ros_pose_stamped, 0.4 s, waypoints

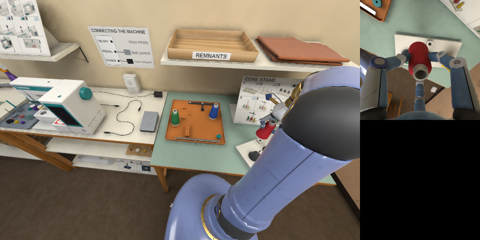R 418 -218 997, 10 1 -99, 6 -100 -1, 39, tips 0 -28 146, 23 13 146, -24 13 146. Base. Camera 17 160 1469, 64 7 -77, 11 -99 0
pose: {position: {x: 0.4179, y: -0.2178, z: 0.9968}, orientation: {x: -0.998, y: -0.031, z: -0.052, w: 0.005}}
gripper: {position: 0.0390}
thumb: {thumb_x: 0.0000, thumb_y: -0.0283, thumb_z: 0.1460}
index: {index_x: 0.0232, index_y: 0.0132, index_z: 0.1460}
middle: {middle_x: -0.0240, middle_y: 0.0134, middle_z: 0.1461}
base: {forward: 0.0000, left: 0.0000, turn_left: 0.000}

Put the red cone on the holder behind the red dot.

pose: {position: {x: 0.3872, y: -0.2888, z: 0.9957}, orientation: {x: -0.998, y: -0.030, z: -0.050, w: 0.003}}
gripper: {position: 0.0244}
thumb: {thumb_x: 0.0000, thumb_y: -0.0140, thumb_z: 0.1405}
index: {index_x: 0.0061, index_y: 0.0030, index_z: 0.1379}
middle: {middle_x: -0.0066, middle_y: 0.0021, middle_z: 0.1380}
base: {forward: -0.0002, left: -0.0001, turn_left: 0.000}
